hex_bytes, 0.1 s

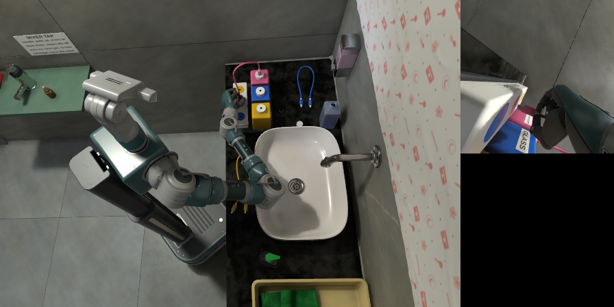R -75 1246 795, 66 30 69, -73 0 69, 0, tips 18 37 106, 19 53 108, 7 45 63, -10 43 56, -22 42 51. Base. Camera 1348, -9 92 38, 100 10 0

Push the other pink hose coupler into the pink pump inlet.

80C801805800800800FEF800800800800800800800800800800800800800800800800800800
